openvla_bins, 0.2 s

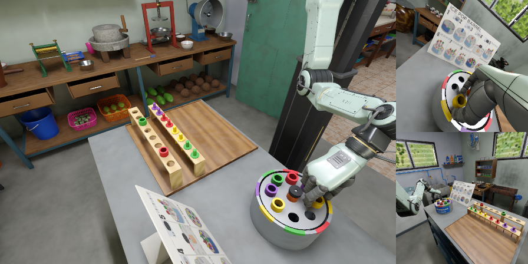R 336 188 558, 3 76 64, -95 21 -21, 30, tips 20 21 149, 19 87 150, 9 53 80, -13 51 72. Camera 648, 0 -76 -65

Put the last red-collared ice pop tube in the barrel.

127 119 121 128 128 128 74 128 130 128 128 128 128 128 128 131 128 127 131
